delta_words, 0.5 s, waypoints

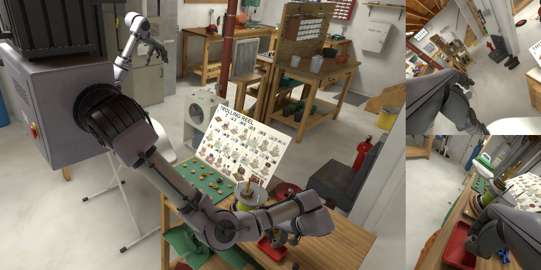R 306 777 612, 0 100 0, -55 -1 83, 11, tips 15 33 124, 21 57 126, 5 60 125, -11 40 59, -27 39 53. L -210 390 1370, 0 100 0, -73 0 -69, 96, tips 15 12 123, 26 -105 124, 5 -106 125, -16 -106 122, -40 -102 103. Base. Camera 805, 4 51 86, 100 -7 0

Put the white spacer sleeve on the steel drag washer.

R left 7 up 90 away 10 cw 3 close 11t501514496i500494498m500492497r500503497l500501498 L right 0t500500500 B500500500
